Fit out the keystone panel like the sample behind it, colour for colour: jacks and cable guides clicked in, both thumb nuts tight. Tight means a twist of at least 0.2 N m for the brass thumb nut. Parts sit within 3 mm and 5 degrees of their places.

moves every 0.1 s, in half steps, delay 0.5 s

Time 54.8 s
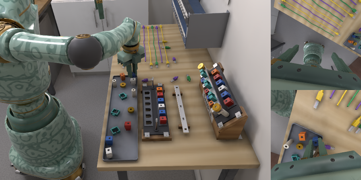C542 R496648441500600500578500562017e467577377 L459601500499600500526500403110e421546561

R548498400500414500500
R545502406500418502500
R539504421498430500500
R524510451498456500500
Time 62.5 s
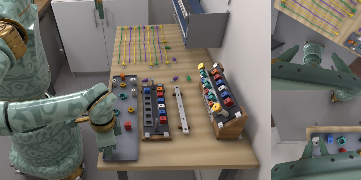C542 R478646344501600500479500598022e406587330 L459601500499600500526500403110e421546561

R564498619502424498500
R564500618500424500500e599490566
R563500615500426498500e592490573
R556500604502434498500
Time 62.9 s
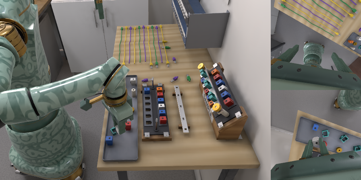C542 R488639362500600500442500581022e421585334 L459601500499600500526500403110e421546561

R538506569502456498500
R519514533500478498500
R506514511500492498500
R502508502
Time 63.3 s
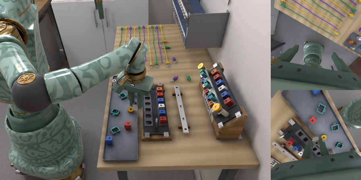C542 R501639388500600500407500537022e443583346 L459601500499600500526501403110e421546561

R498504498
hold
hold
R500498500
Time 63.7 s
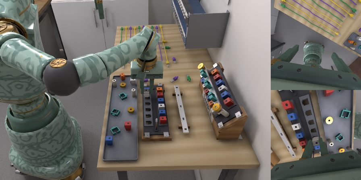C542 R510641404500600500400500503022e455583357 L459601500499600500526500403110e421546561

hold
R500502500
R498506500
R498508500
